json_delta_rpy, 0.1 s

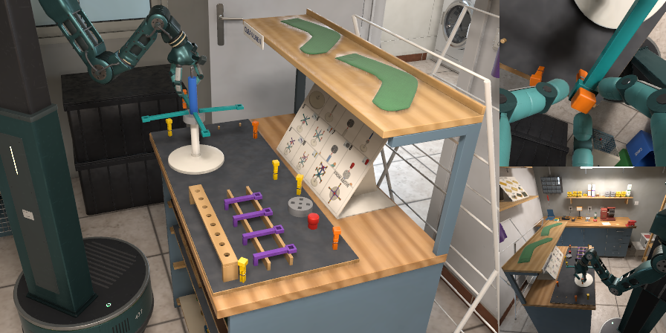R 200 -409 199, -5 1 -100, -68 73 4, 31, tips 0 -23 152, 22 12 152, -21 12 152. Base. Camera -1132 -1275 834, 78 37 -51, 43 -90 1

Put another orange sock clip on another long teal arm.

{"arm": {"position": {"x": 0.6, "y": -0.3, "z": 6.9}, "rotation": {"roll": 0.0, "pitch": 0.0, "yaw": 0.2}, "grip": 0.22, "thumb": {"thumb_x": 0.0, "thumb_y": -0.9, "thumb_z": 0.0}}}
